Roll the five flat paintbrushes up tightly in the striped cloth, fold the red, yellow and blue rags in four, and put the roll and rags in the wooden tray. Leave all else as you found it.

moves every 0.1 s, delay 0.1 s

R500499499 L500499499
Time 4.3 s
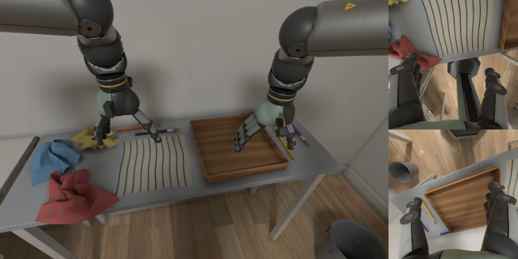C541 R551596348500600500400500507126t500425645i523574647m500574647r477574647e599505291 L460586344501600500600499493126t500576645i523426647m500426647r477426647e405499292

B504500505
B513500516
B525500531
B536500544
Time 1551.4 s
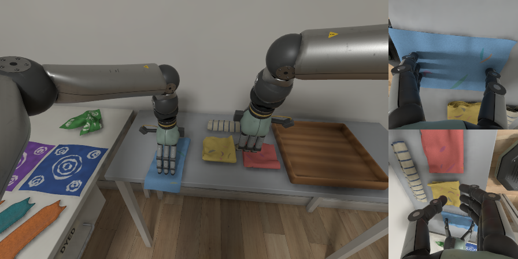C541 R541605360496596526491526404024t500479645i523520646m500520646r477520647e601513296 L480633369499600500507500600126t500577645i523426647m500426647r477426646e429539323

L502501497500494500500t500498501
Lr500501501
hold
Lm500501500
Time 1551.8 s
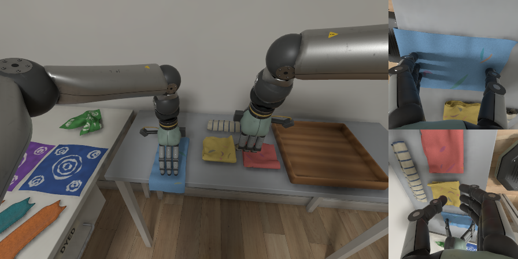C541 R541605360496596526491526404024t500479645i523520646m500520646r477520647e600513296 L481633369499600499500501600126t500577645i523426646m500426647r477426647e429540323

Lt500498501i500500501
hold
Lt500497500
hold
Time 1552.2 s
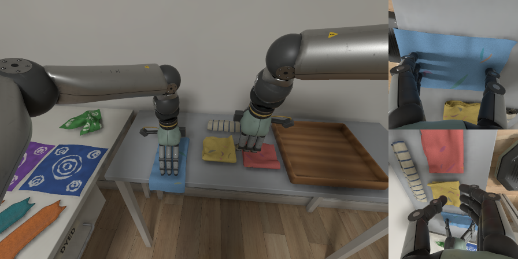C541 R541605360496596526491526404024t500479645i523520646m500520646r477520647e600513296 L481633369500600499500501600126t500576645i523426647m500426647r477426647e429540323

hold
hold
Li500501500m500501500
L499498498t500495501i500504500m500504500r500504500
L499493498t500492500i500507500m500507500r500508500e502493499
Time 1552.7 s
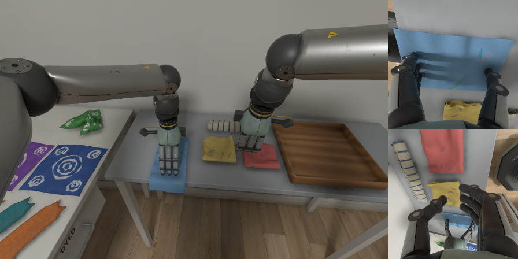C541 R541605360496596526491526404024t500479645i523520646m500520646r477520647e600513296 L481633369499600499500501600126t500574645i523426647m500427647r477426647e429540323

L500485498t500490500i500509500m500509500r500510500e503483497
L500478497501500500500t500490500i500510500m500510500r500510500e502477495
L499478490505501500500t500492500i500510500m500511500r500510500e491477492
L499483482509502499500t500493500i500510500m500511500r500510500e480482490
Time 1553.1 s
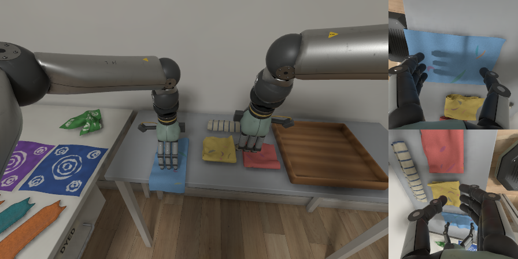C541 R541605360496596526491526404024t500479645i523520646m500520646r477520647e600513296 L481627368499600501500499600106t500563645i523438647m500439647r477439647e429533321

R499499499 L498489474513502499500t500494500i500508500m500504500r500503500e473488489
L498493470515503499500t500494500i500503500m500504500r500503500
L498494469515503498500t500498500i500498500m500501500r500499500
L499495469516503498500i500502500m500504500r500503500
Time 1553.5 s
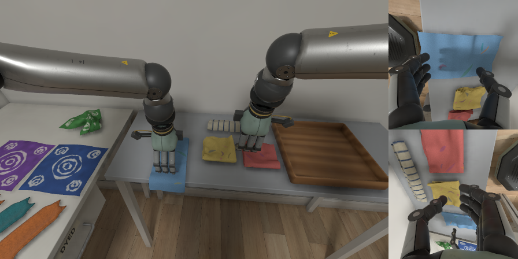C541 R541604360496596526491526404024t500479645i523520646m500520646r477520647e601513296 L481622358501598521504479598092t500556646i523446647m500446647r477445647e418527316

L499499472516502499500t500502499i500500499m500501500r500500499
L498502476516502499500t500499499i500503499m500501500r500503499
L498506480516501499500t500497500i500500499m500502500r500500499
L499508483516500499500t500490500i500503500m500505500r500503500
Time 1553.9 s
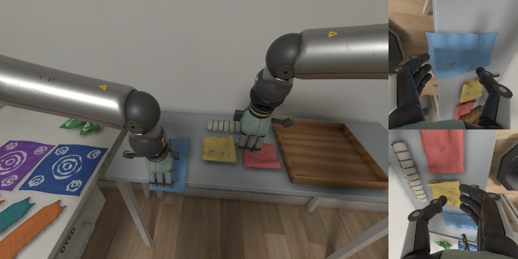C541 R541605360496596526491526404024t500479645i523520646m500520646r477520647e600513296 L480622347504589545507455589090t500556645i523448646m500448647r477447646e412526314

L499510484516500499500t500499500i500501500m500499500r500501500e523502510
L499510484516500499500t500500499m500498500e536497511
L498511486515500499500t500502500i500499500e551494511
L498514489514500499500e564497511
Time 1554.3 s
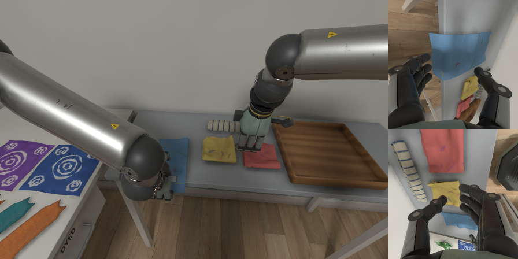C541 R541605360496596526491526404024t500479645i523520646m500520646r477520647e601513296 L480626341505576565506435576087t500553645i523449646m500449647r477448646e422526317

L500520495508500499500e552507508
L501527501e525519507
L500528509e493529508
L500525515500500500500e476531507
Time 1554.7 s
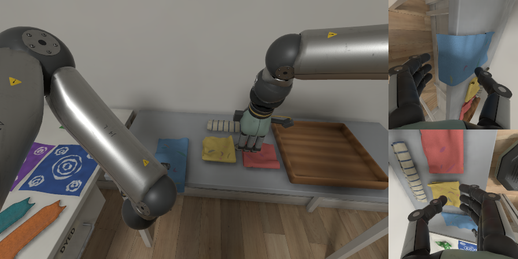C541 R541605360496596526491526404024t500479645i523520646m500520646r477520647e600513296 L480636340506569572505428569087t500554645i523448646m500448647r477448646e442528322

L501515519e466522502
L503505520e462516498
L503499516e469512497
L501499510e480509498
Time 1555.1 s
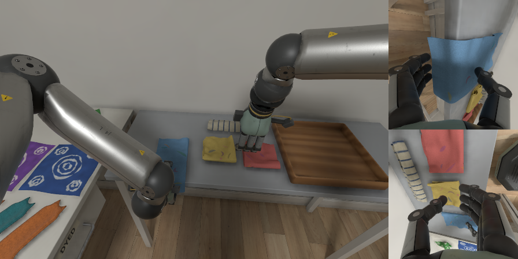C541 R541605360496596526491526404024t500479645i523520646m500520646r477520647e600513296 L481642349505569572505428569087t500553645i523448646m500448647r477448646e431539323

hold
L501499500
hold
hold
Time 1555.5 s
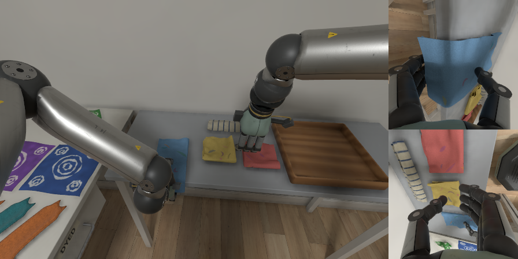C541 R541605360496596526491526404024t500479645i523520646m500520646r477520647e600513296 L481642351505569572505428569087t500553645i523448646m500448647r477448646e426541322

L499496498
L499494497
L500489495
L500485493
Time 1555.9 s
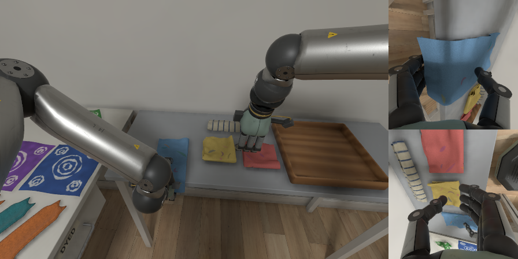C541 R541605360496596526491526404024t500479645i523520646m500520646r477520647e600513296 L480640351505569572505428569087t500553645i523448646m500448647r477448646e426540322

L500481492
L500479491
L499480491
L499483492
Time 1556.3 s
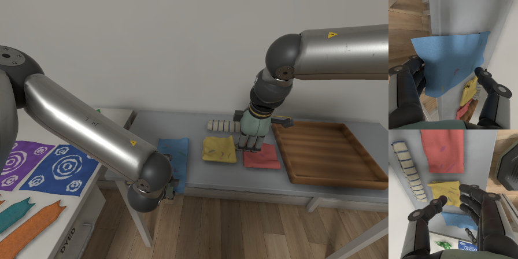C541 R541605360496596526491526404024t500479645i523520646m500520646r477520647e600513296 L480632348506569572505428569087t500553645i523448646m500448647r477448646e427535321

L499488494e504487497
L500492496e505487497
Le503494499
hold
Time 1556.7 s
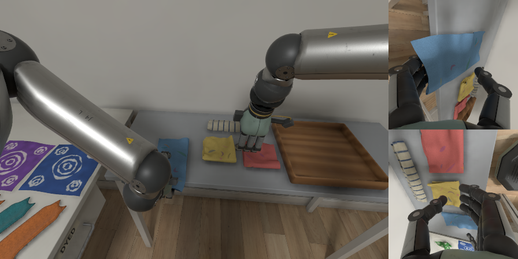C541 R541605360496596526491526404024t500479645i523520646m500520646r477520647e600513296 L480628346506569572505428569087t500553645i523448646m500448647r477448646e429528320

hold
hold
hold
L500500498t500497500i500502500m500501500r500502500
L500501497t500494500i500506500m500505500r500506500
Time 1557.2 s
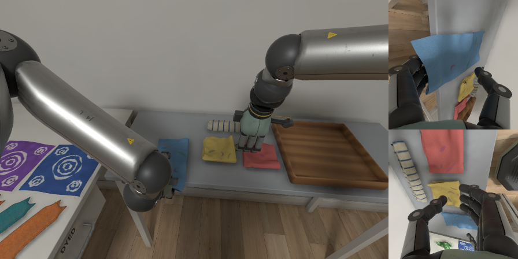C541 R541605360496596526491526404024t500479645i523520646m500520646r477520647e600513296 L480628346506569572505428569087t500553645i523448646m500448647r477448646e429528320

L500501497t500491500i500509500m500508500r500509500
L500501497t500490500i500511500m500511500r500511500
L500501497t500492500i500511500m500511500r500511500
L500501497t500494500i500511500m500512500r500511500
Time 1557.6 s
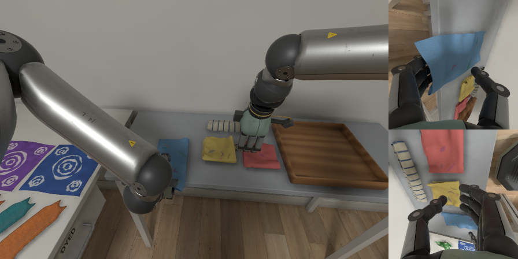C541 R541605360496596526491526404024t500479645i523520646m500520646r477520647e600513296 L480629345506569572505428569069t500545645i523458646m500457647r477458646e430529320

L499501497t500495500i500512500m500512500r500512500
L499501497t500493500i500512500m500512500r500512500
L500501497t500491500i500512500m500512500r500512500
L500501497t500489500i500512500m500512500r500512500
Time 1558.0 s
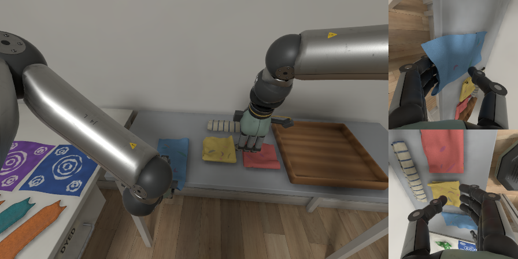C541 R541605360496596526491526404024t500479645i523520646m500520646r477520647e600513296 L480630344506569572505428569049t500538645i523472647m500471647r477472646e431529321

L500502497t500488500i500512500m500511500r500511500
L500502496t500488500i500512500m500511500r500511500
L499502496t500487500i500505500m500506500r500505500e504497500
L499501496t500487500i500505500m500506500r500505500e506494499
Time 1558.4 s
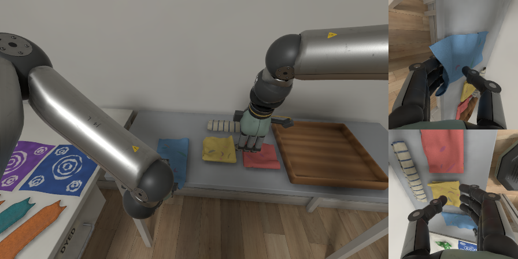C541 R541605360496596526491526404024t500479645i523520646m500520646r477520647e600513296 L480631343506569572505428569023t500525645i523485647m500484647r477485647e432530321

L500501497t500498499i500502499m500502499r500502499e508494499
L500501497t500495498i500506499m500506499r500505499e507495499
L500501497t500497500i500501500m500501500r500501500e504499500
L500502496t500496500e502501501
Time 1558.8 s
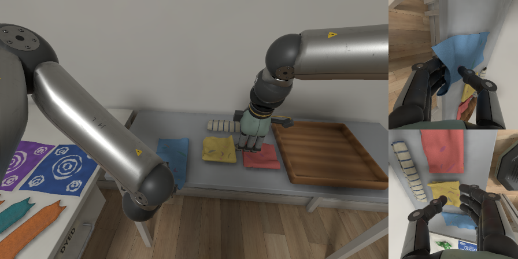C541 R541605360496596526491526404024t500479645i523520646m500520646r477520647e600513296 L480631342506569572505428569010t500518644i523490646m500489646r477489646e436527321

L499502496t500496501e502502501
L499502496t500497499i500502500m500503500r500502500
L500502496t500499500i500499500m500499500r500500501
L500502496t500499500i500499500m500499500
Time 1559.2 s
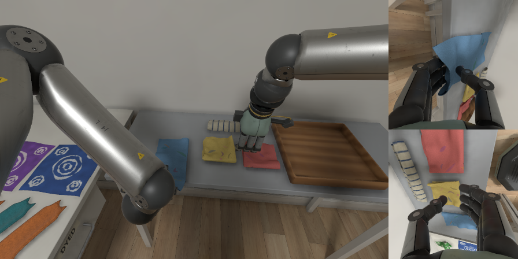C541 R541605360496596526491526404024t500479645i523520646m500520646r477520647e600513296 L480633341506569572505428569006t500514645i523490646m500490647r477489646e438528321

L500501496r500499500
L500501497
L500501497
L499502497
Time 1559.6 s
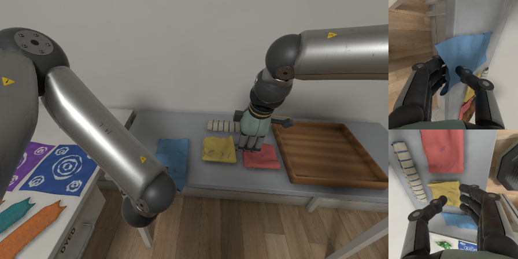C541 R541605360496596526491526404024t500479645i523520646m500520646r477520647e600513296 L480634340506569572505428569007t500513645i523488646m500488647r477489647e440529321

L499502496
L500501496
hold
L500500498
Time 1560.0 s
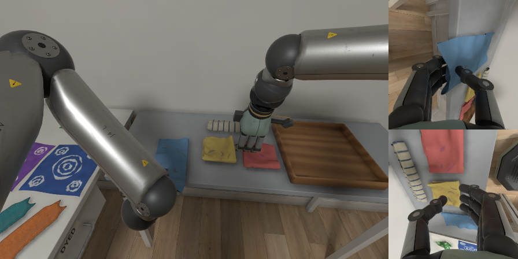C541 R541605360496596526491526404024t500479645i523520646m500520646r477520647e600513296 L480635339506569572505428569007t500513645i523488646m500488647r477488647e441530322

hold
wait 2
Lt500488495m500508497
hold
Lt500489495m500508497
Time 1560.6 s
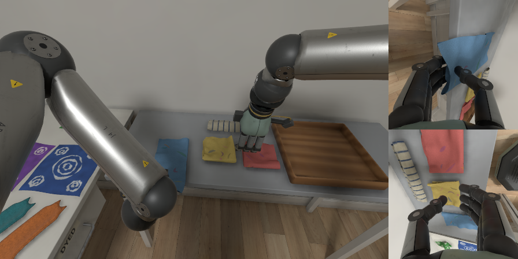C541 R541605360496596526491526404024t500479645i523520646m500520646r477520647e600513296 L480635339506569572505428569000t500509643i523488646m500491646r477488647e441530322

Lt500491496m500508497
Lm500508497
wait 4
L500497499499500500500
L500493500498499500500
L500487501496499500500
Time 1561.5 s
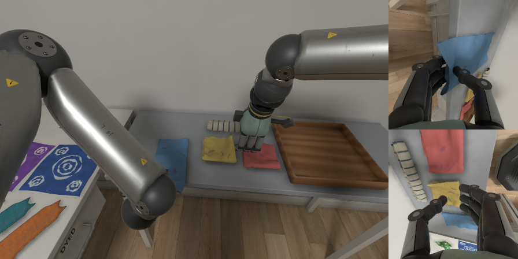C541 R541605360496596526491526404024t500479645i523520646m500520646r477520647e600513296 L480634340505570571505429570000t500508643i523488646m500491646r477488647e440529322

L500482502494500501500
L500478504492500501500m500508497
L500475506490499501500
L501475509488499500500
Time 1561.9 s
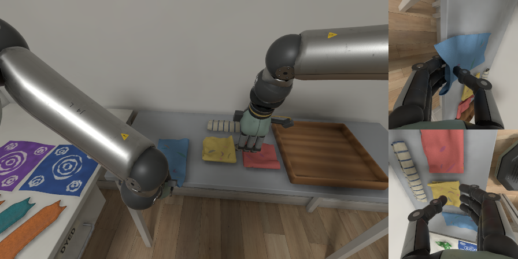C541 R541605360496596526491526404024t500479645i523520646m500520646r477520647e600513296 L480626341504577564505436577000t500508643i523488647m500490646r477488647e429522318

L502476512488499500500e470485483
L501477515488499501500m500508497
L501478516487500501500
L501480519486500501500
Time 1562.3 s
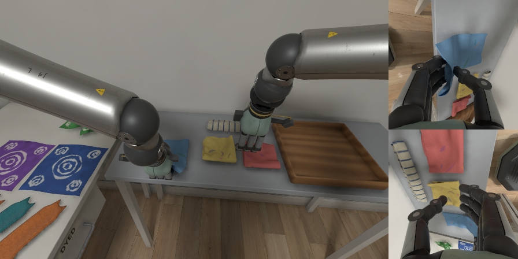C541 R541605360496596526491526404024t500479645i523520646m500520646r477520647e600513296 L480616347502587549505451587000t500508643i523488647m500490646r477488647e417515311

L500484522486499501500m500508497
L501487524486499501500
L501490525486499501500
L502494526487499501500m500508497
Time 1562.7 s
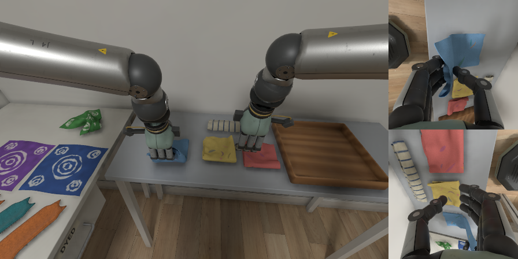C541 R541605360496596526491526404024t500479645i523520646m500520646r477520647e601513296 L480610356501596529504471596000t500507643i523488647m500490646r477488647e415514309

L502498526488499501500
L501503524489499500500
L500507524490499500500e528508512
L500512523491499501500m500508497
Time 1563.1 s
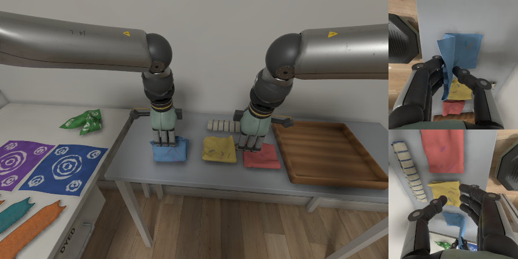C541 R541605360496596526491526404024t500479645i523520646m500520646r477520647e600513296 L480610367501599511503489599000t500507643i523488646m500490646r477488647e423516313

L501514521493499501500
L501517518494499500500
L501518516495500500500
L500521513496500500500
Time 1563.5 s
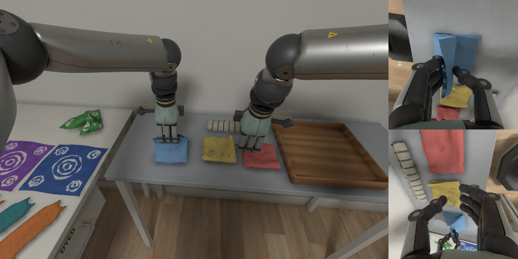C541 R541605360496596526491526404024t500479645i523520646m500520646r477520647e600513296 L481617376500600499502501600000t500507643i523488646m500490646r477488647e435522318

L500522510497499500500
L500520508
L500517506499499500500m500508497
L499512503
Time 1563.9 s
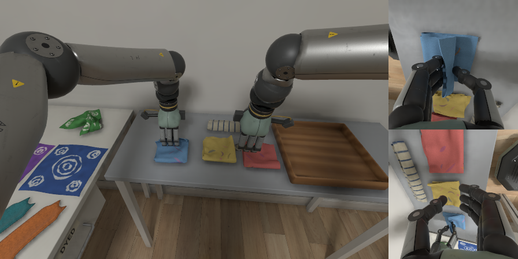C541 R541605360496596526491526404024t500479645i523520646m500520646r477520647e600513296 L481627381501600494501506600000t500507643i523488646m500489646r477488647e443530322

L500507501
L499503500500500500500
hold
hold
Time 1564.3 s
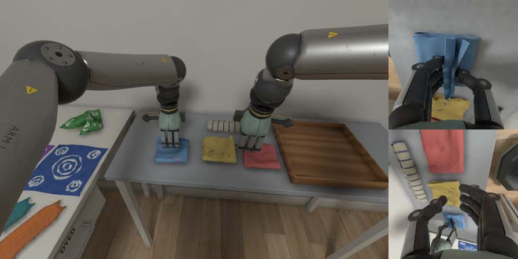C541 R541605360496596526491526404024t500479645i523520646m500520646r477520647e600513296 L481630382500600493500507600000t500507643i523488646m500489646r477488647e445533323

L500499499
hold
hold
hold
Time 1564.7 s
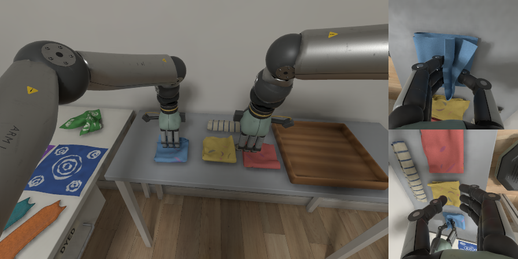C541 R541605360496596526491526404024t500479645i523520646m500520646r477520647e600513296 L481630382501600493500507600000t500507643i523488646m500489646r477488647e445533323

L499499499502501501500t500508502i500499500m500498500r500499500
L500499501503502501500t500513502i500496500m500494500r500496500
L500498503504502500500t500519502i500492500m500489500r500492500
L500499504505501499500t500512501
L499499505506500500500t500505500m500495500
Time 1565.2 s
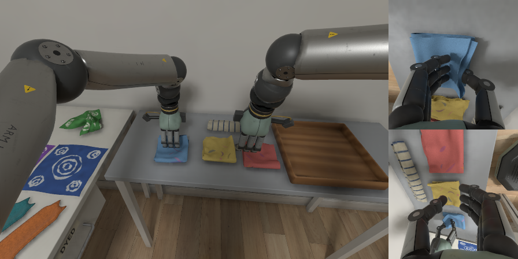C541 R541605360496596526491526404024t500479645i523520646m500520646r477520647e600513296 L481630383500600497503503600015t500517645i523485646m500485646r477485647e444533323

L500500506506500500500
L501499508506500499500e496507502
L500499509506500499500e497509503
L499500510505500500500
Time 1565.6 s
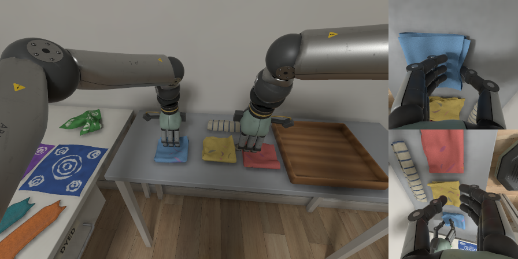C541 R541605360496596526491526404024t500479645i523520646m500520646r477520647e600513296 L481630387500600506503494600025t500522645i523480647m500480646r477480647e441533323

L500499510505500500500
L501499509505500500500
L500498508505500500500
L500497508504500500500
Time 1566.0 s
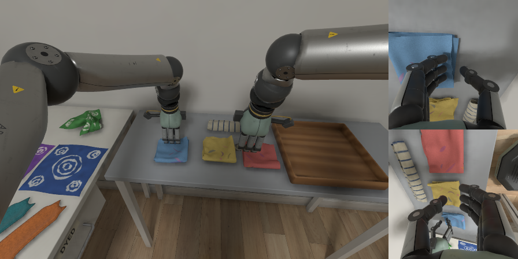C541 R541605360496596526491526404024t500479645i523520646m500520646r477520647e600513296 L481630391500599513503487599025t500522645i523480647m500480646r477480647e440534323

L500496508503500500500
L500494506502500500500
L500490504502500500500
L500483502
